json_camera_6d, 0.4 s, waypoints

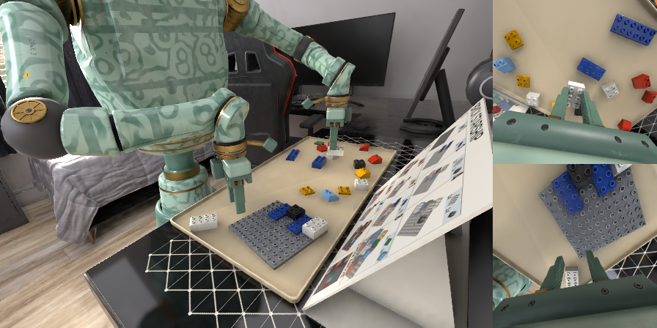R -22 88 548, 8 91 42, 32 37 -87, 41. L 276 -63 754, 8 91 42, 32 -42 85, 24. Base. Camera 372, -7 -91 -42
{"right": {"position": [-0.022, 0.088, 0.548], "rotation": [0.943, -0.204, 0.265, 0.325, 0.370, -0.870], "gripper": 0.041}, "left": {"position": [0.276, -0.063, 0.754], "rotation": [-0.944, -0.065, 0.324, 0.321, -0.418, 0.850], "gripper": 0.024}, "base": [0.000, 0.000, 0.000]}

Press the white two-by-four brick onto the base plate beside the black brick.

{"right": {"position": [-0.094, 0.098, 0.549], "rotation": [0.983, -0.133, 0.126, 0.169, 0.401, -0.900], "gripper": 0.041}, "left": {"position": [0.201, -0.027, 0.693], "rotation": [-0.997, 0.073, 0.019, -0.014, -0.419, 0.908], "gripper": 0.001}, "base": [0.000, 0.000, 0.000]}
